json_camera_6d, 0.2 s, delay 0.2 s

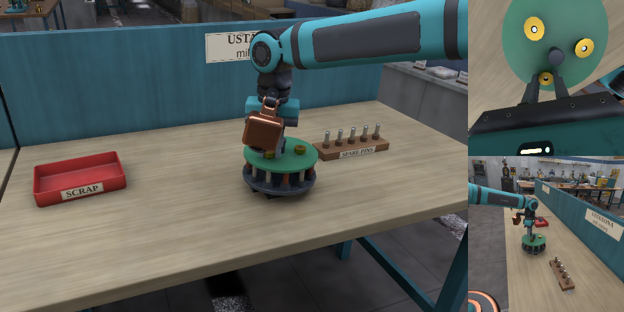R 81 -10 813, -1 88 47, 99 8 -14, 27. Base. Camera 1294, 0 -88 -48
{"arm": {"position": [0.081, -0.010, 0.813], "rotation": [0.161, -0.467, 0.869, 0.987, 0.085, -0.137], "gripper": 0.027}, "base": [0.000, 0.000, 0.000]}

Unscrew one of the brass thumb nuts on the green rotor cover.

{"arm": {"position": [0.082, -0.011, 0.814], "rotation": [-0.164, -0.475, 0.865, 0.986, -0.076, 0.145], "gripper": 0.042}, "base": [0.000, 0.000, 0.000]}
